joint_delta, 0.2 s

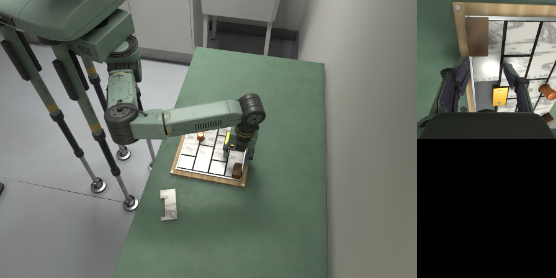R joints 58 105 -86 92 -73 99 -69, 729 -103 40, -10 -2 -100, -96 -25 10, 64. Torso joints 591. Base. Camera 901 -680 942, -26 54 -80, 90 44 0

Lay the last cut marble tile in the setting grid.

R501512513493512513497500 B500500500
